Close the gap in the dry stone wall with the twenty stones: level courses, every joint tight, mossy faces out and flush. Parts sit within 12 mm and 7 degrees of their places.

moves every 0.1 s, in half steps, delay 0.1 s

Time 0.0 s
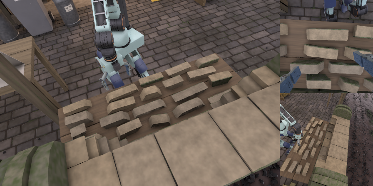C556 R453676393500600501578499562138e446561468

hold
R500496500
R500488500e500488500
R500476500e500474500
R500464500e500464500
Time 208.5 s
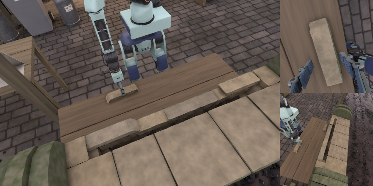C556 R449713409501600500463501593077e450556425

R500500500
hold
hold
hold
R500514500
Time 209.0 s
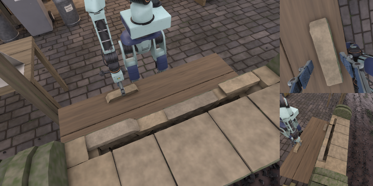C556 R449713409500600500463500593077e450556424

R500528500
R500534500
R500532500
R500530503
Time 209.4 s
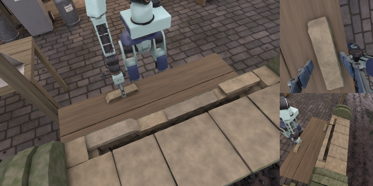C556 R449718409500600500463500593077e451561421

R500522500
R500512500
hold
hold
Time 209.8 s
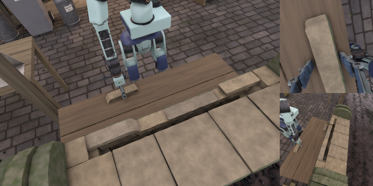C556 R449722409500600500463500593077e452565417

R500500500500500500467
hold
hold
R501500498
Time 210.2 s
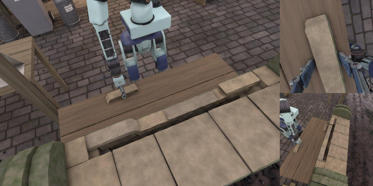C556 R449722409500600501463499593067e452565417

hold
hold
hold
hold
R502474494
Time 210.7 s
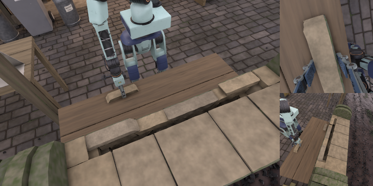C556 R449722410500600501463499593059e452565417

R502446494
R502418497
R509400492
R527404476
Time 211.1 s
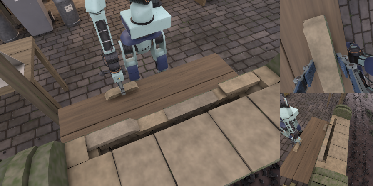C556 R450711409500600501463499593059e451557424

R547414460
R562426447
R570428441497500500500e547464512
R571432439
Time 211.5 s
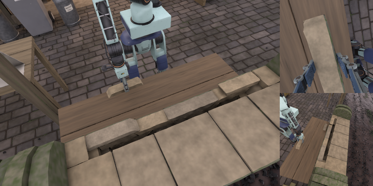C556 R460693400500600501463499593059e453544434

R571432439498500499500
R571432439
R569434442
R573432440497502500500
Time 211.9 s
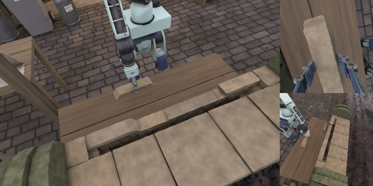C556 R475680387500600501463499593059e462538435

R570434444
R569434442
R569432442
R572432442
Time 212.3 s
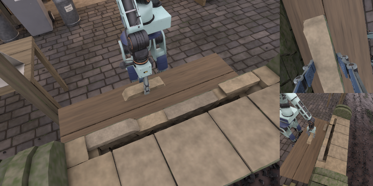C556 R491667375499600500464500593059e470535435

R572432442
R569434442498500499500
R570432444
R570432444498502499500
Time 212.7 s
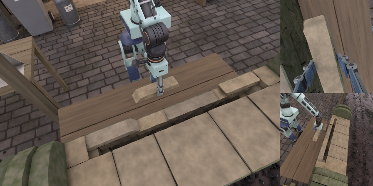C556 R506653362500600500464500593059e477536431

R569434442
R569438442
R570442441498500499500
R572454442
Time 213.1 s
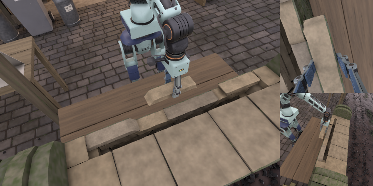C556 R522640349500600501465499594059e485541425

R568468447
R559478455
R543488468
R522492482
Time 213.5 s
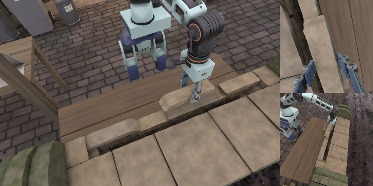C556 R536636339499600501465499594059e495550417

R505492494
hold
R499490502
hold
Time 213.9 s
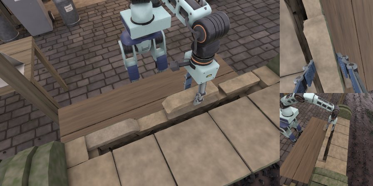C556 R537635337500600500465500594059e498553415

hold
hold
R500490503
hold
hold
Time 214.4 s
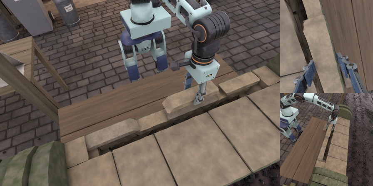C556 R538635337500600500465500594059e498552415

hold
R509506505
R519520508
R527530511
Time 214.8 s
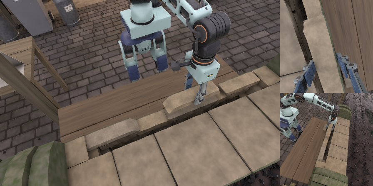C556 R539637338500600500465500594059e498553415

R528530512
R525524510
R521522509
R517516508
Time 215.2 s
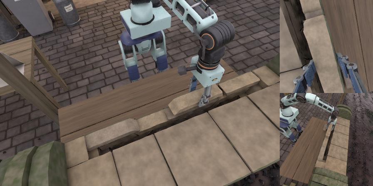C556 R545644340500600500465500594059e501554414

R514512508
R509504505
R505504504500500500512
R502500501
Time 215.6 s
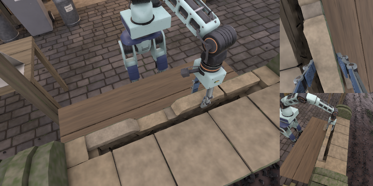C556 R547648341500600500465500594059e502556413

hold
R499502502
hold
hold
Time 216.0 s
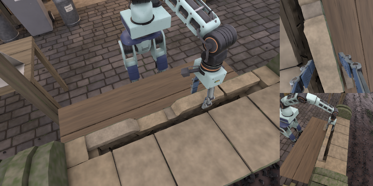C556 R548648341500600500465500594071e502556413

hold
hold
hold
R500502500
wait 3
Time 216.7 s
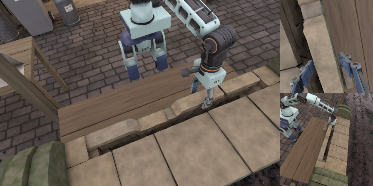C556 R547648341500600500465500594071e502556413

R499476502
R498454503
R491440521
R485448544
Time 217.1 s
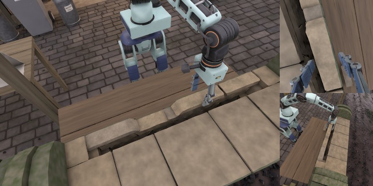C556 R547642342500600500465500594071e502554414

R480470571e463436550
R481498592
R499526591
R525544581
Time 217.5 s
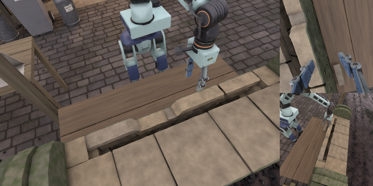C556 R543638358500600499465501594071e495541425

R550562560
R564568541
R572572529
R576572527
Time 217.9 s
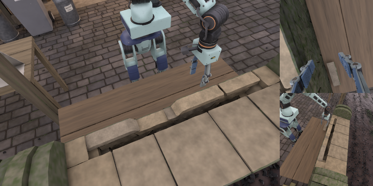C556 R554651370500600500465500594071e499539427

R574570526
R574570526501498498500
R571570523
R571576523
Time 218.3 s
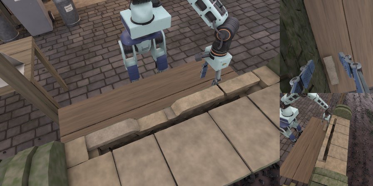C556 R570667376499600501464499593071e511547422

R571574523497500498500
R571576523494500498500
R568576521494500498500
R566578517494498498500
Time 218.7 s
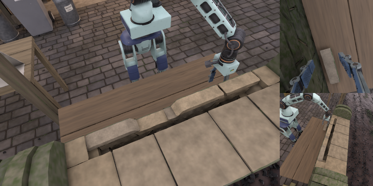C556 R585683381500600499464501593071e524558418

R565578518495498496500
R565582518495500496500
R563580514
R557576512
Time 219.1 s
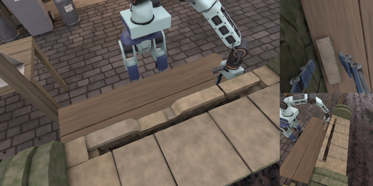C556 R599701385501600496464505593071e537571418

R545562510
R531542506
R516520502
hold
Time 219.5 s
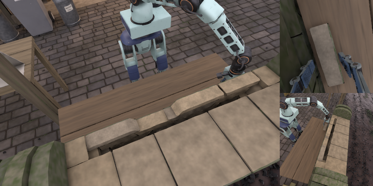C556 R608713387501600495464505593071e546585419

hold
hold
hold
hold
R502514501500498500500
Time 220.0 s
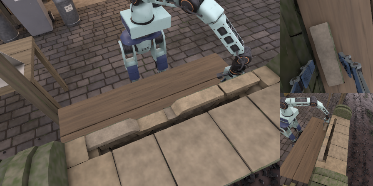C556 R608713386502600495464505593071e547585419

R503528502
R503536502
R502534501
R499530502
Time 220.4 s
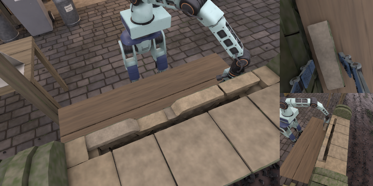C556 R608718387502600495463505593071e548590419

R500524500
R500514500
hold
hold
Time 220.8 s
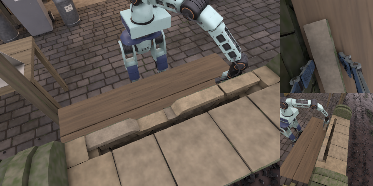C556 R608723387502600495463505593071e549594419

R500498500500500500473
hold
R500500500
hold
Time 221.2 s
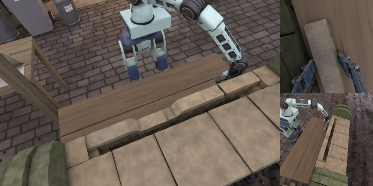C556 R608723387502600495463505593061e549593419

hold
hold
R501474496
R501448496
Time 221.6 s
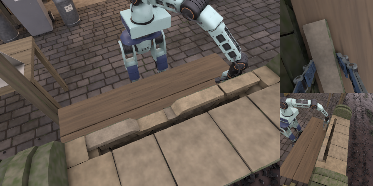C556 R608723387501600496463505593060e549594419

R497418495e478438498
R487400497e471426498
R472396490e461420497
R457402489
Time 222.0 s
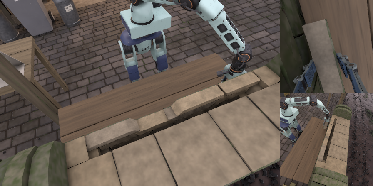C556 R606706386502600495463505593059e545582419

R438414484502500501500
R427422480503500502500
R415430476506500502500
R410436475506502502500
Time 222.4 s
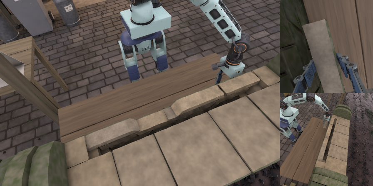C556 R593689383501600496463504593059e533565418

R407436472
R410436475503500502500
R410438475503500502500
R410440472
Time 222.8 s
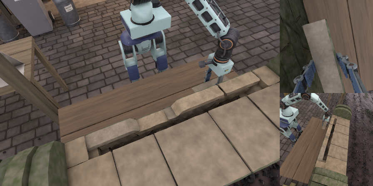C556 R573676377500600500463500593059e518554418

R410438472
R408438471
R411438470500502500500
R411438470
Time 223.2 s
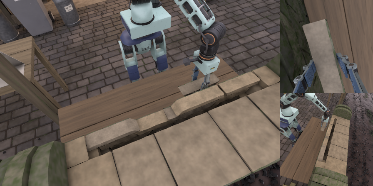C556 R554664371501600500464500593059e503545422

R410438469
R411438467
R413440464499502502500
R416442461
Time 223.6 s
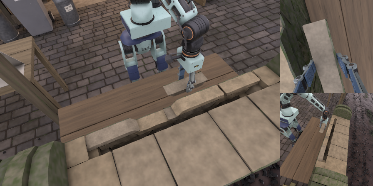C556 R535651363501600500465500594059e492539426

R418446455
R421448448
R429458441
R437464435e476528473
